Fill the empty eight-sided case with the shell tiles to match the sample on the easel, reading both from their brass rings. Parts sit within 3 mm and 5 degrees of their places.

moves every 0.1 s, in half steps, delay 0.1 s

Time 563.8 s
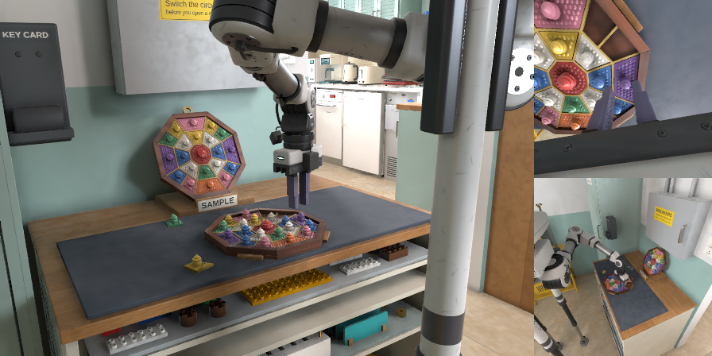C514 R513574492500600500570500571026e494480410

R400488512500506500500
R386490514500508500500
R377492514500508500500
R377494514500508500500
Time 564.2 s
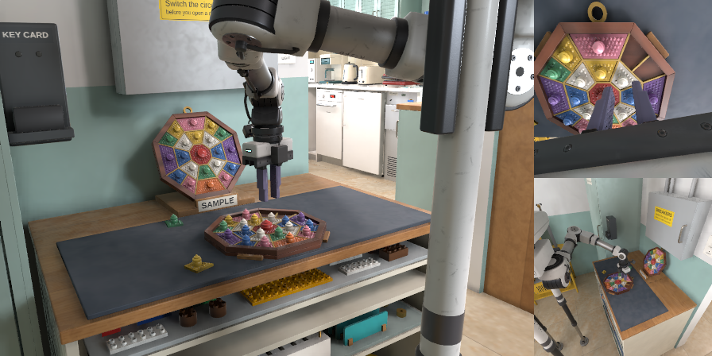C514 R491572495500600500574500568026e494483409

R375498515501508502500
R375502515501506502500
R374508513501506502500
R379510513501508502500
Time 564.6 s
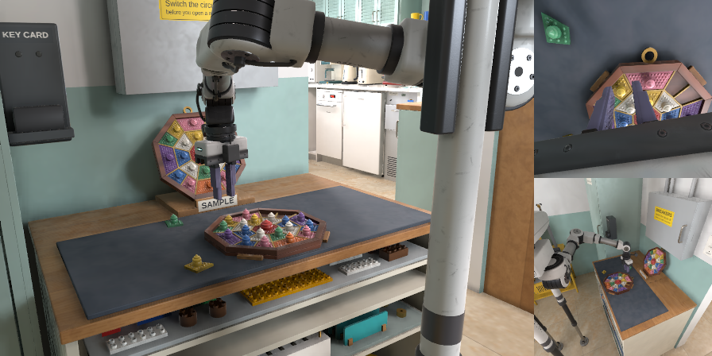C514 R469572497500600500576500564026e492489414

R392512514501508502500
R411510512501506502500
R440508507
R465508505
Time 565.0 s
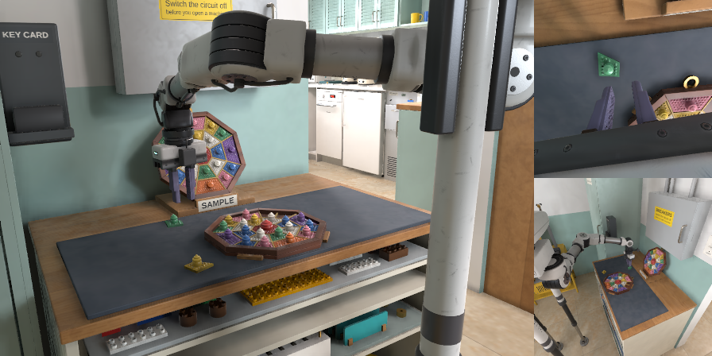C514 R448574499501600500580500561026e491495423

R486518504
R495526502
R498520501
hold
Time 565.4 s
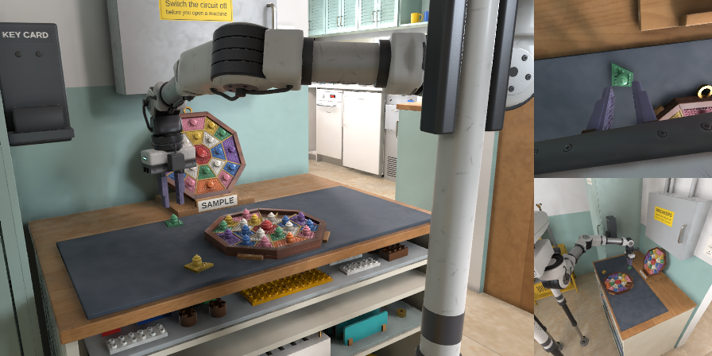C514 R445578500500600500580500561026e491498425

hold
hold
R500514500500502500500
R500530500500504500500
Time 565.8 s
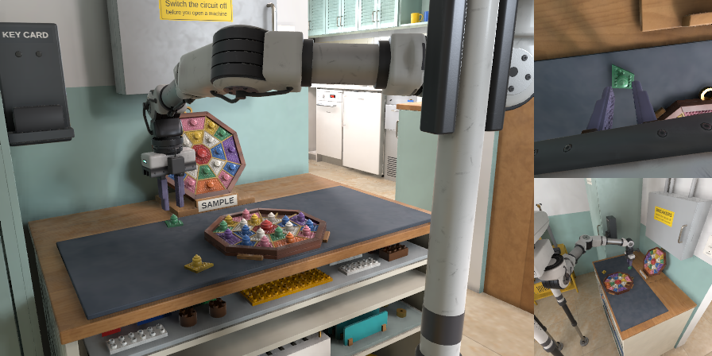C514 R445579500500600500580500560026e491498425

R500536500
R500530500
R500518500
hold
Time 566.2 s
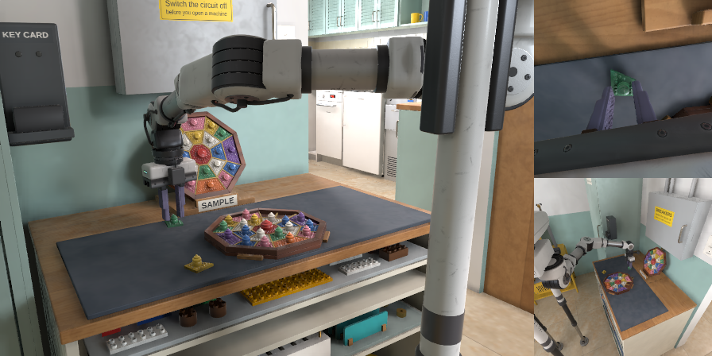C514 R445585500500600500581500559026e491501425

hold
R500500500500500500475
hold
hold
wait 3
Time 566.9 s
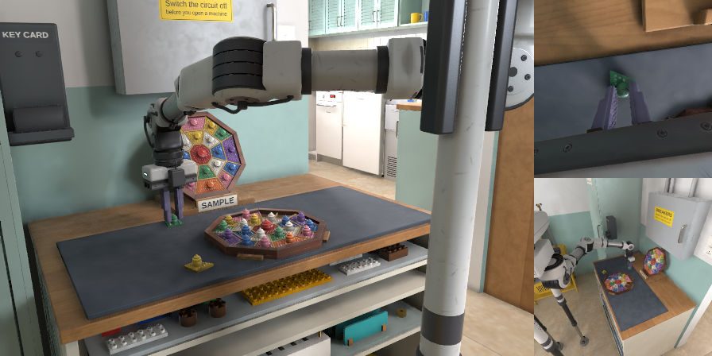C514 R445585500500600500581500559016e491502426

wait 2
R500482500
R503464501
R507452501500506500500
R515452500500516500500
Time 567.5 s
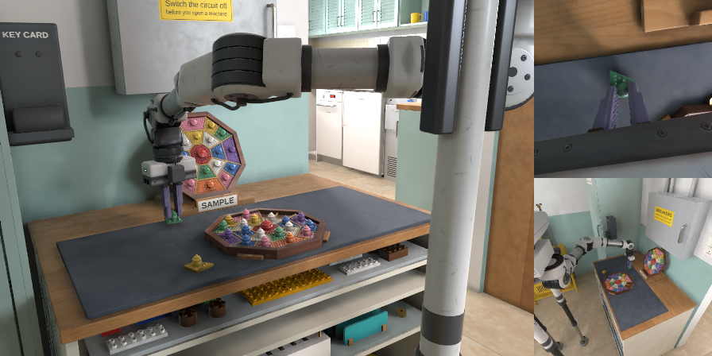C514 R445581500500600500581500559016e491498424

R533454500500534500500
R553460500500552500500
R572472500500572500500
R586484501497586499500
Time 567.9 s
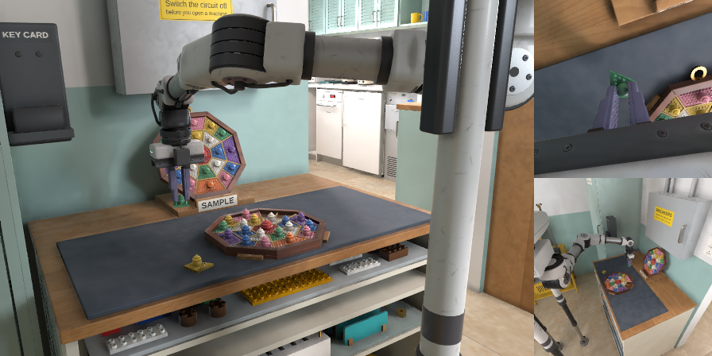C514 R455572500499600500596501527016e491492419

R593492502499592498500
R593496502499592498500
R592498500499592498500
R592500500500592500500
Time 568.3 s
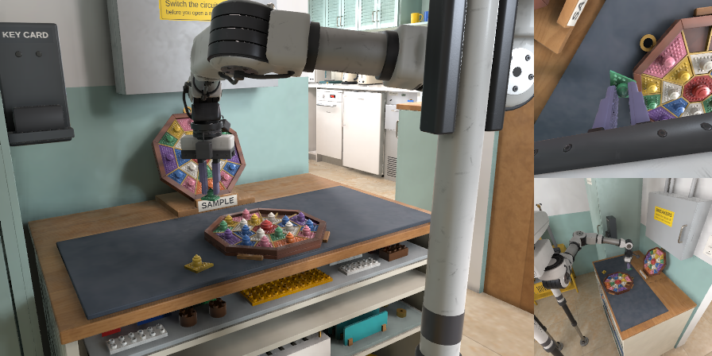C514 R472570500500600500596500471016e492490414

R593502502500592500500
R593504502499590498500
R592508500499590498500
R589510502499590498500
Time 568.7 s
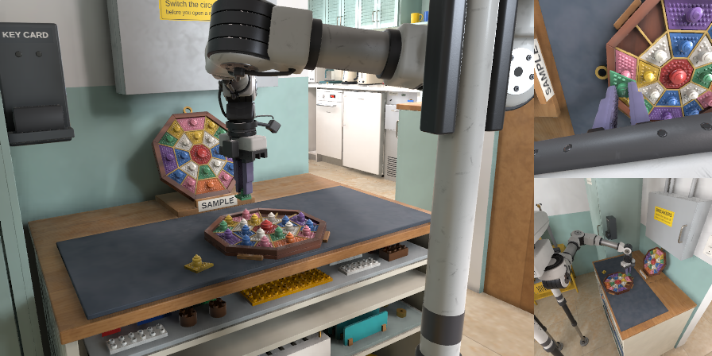C514 R493571500500600500552500414016e492489413

R580508501499580498500
R566508501500566500500
R544518500500546500500
R527528501500526500500
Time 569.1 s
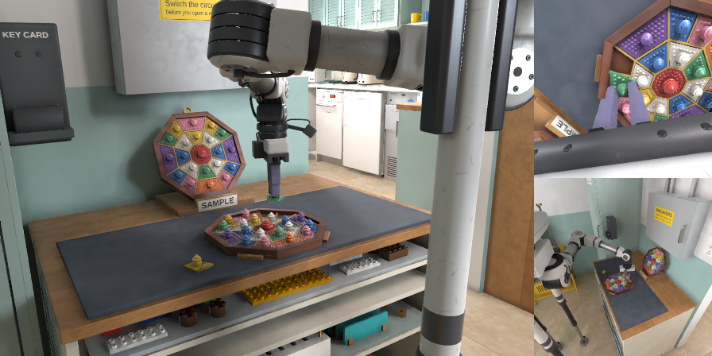C514 R506573500500600499509499400016e492490415

R512534501499510498500
R504532500
R500520500
hold
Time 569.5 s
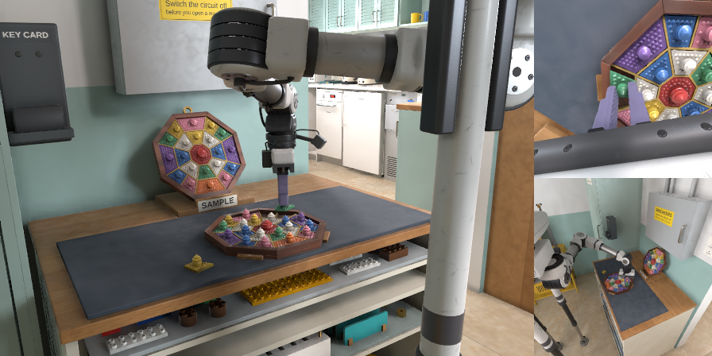C514 R508579501501600499501499400016e491493416

hold
hold
R498502501501500502500
R498506501
R500510500501500502500
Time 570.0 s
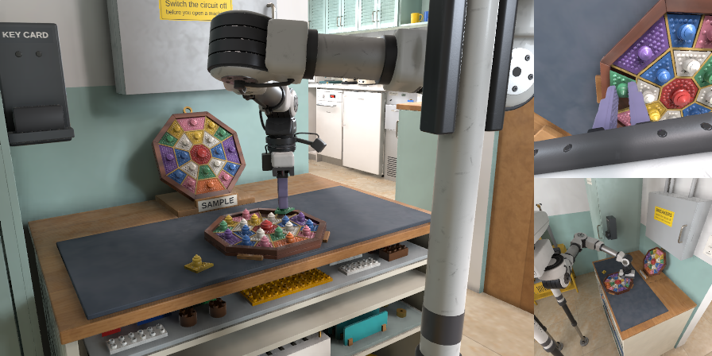C514 R508580501500600499501499400016e491494416

R500514500
R500514500
R500512500
R500508500
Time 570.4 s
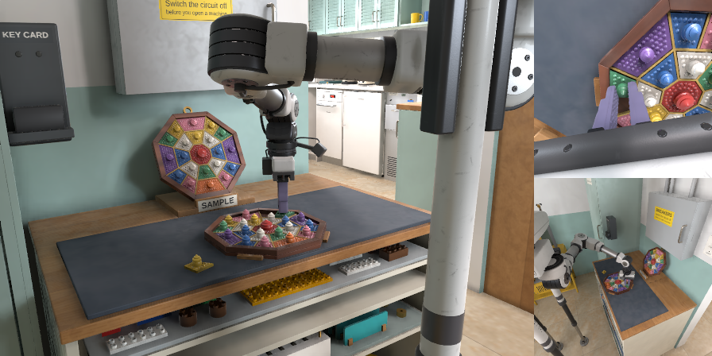C514 R508582501499600500501500400016e491495416

hold
hold
hold
R499502498
R499502498500500500510
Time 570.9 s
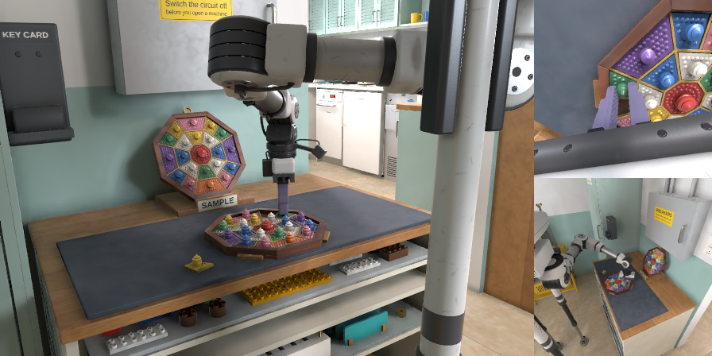C514 R508583501500600500501500400016e491495417

R500502500
hold
hold
hold
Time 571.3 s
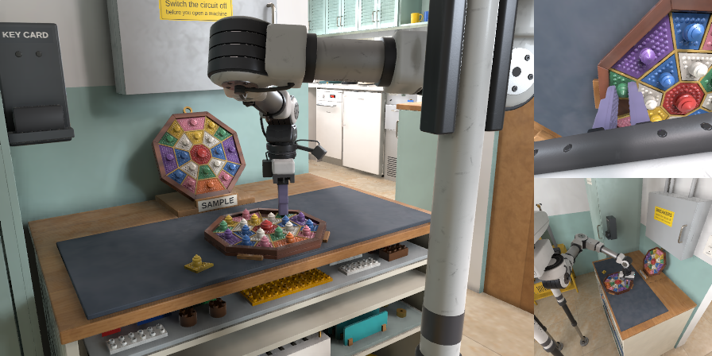C514 R508583501500600500501500400026e491495417

hold
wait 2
R500484500
R499466498
R494454492
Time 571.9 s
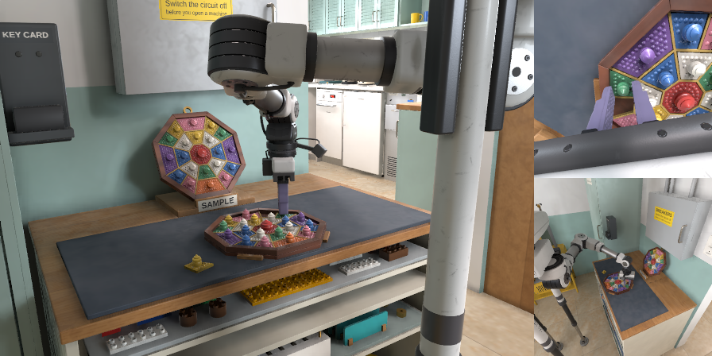C514 R508580500500600500501500400026e491493416

R488456483
R474468461
R460482441
R443490418500498500500
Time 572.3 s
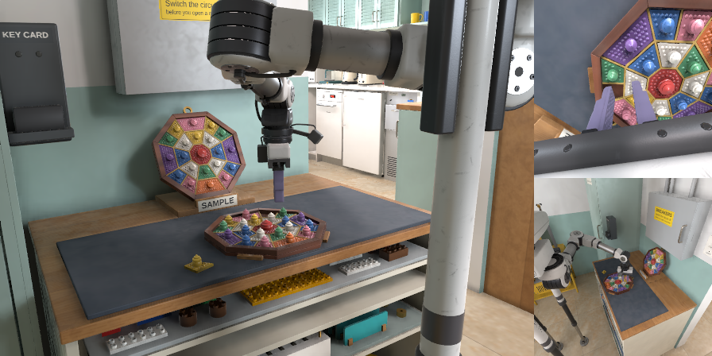C514 R503573493499600500501500400026e493489407

R433490405
R430492398
R429494396
R430500398498498501500
